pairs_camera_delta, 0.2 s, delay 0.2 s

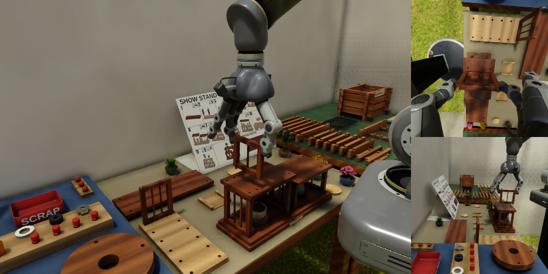R 102 9 718, 2 94 35, -62 -26 74, 86, tips 0 -58 176, 30 102 174, 0 51 178, -30 95 176. Base. Camera 524, -3 -94 -35

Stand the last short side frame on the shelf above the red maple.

position x=+0 y=+1 z=+1 rotation rx=+0.1 ry=-0.1 rz=-0.1 grip=-15 thumb thumb_x=+0 thumb_y=+14 thumb_z=-1 index index_x=+0 index_y=+5 index_z=-3 middle middle_x=+0 middle_y=-22 middle_z=-3 ring ring_x=+0 ring_y=+0 ring_z=+0 | base forward=+0 left=+0 turn_left=+0.0
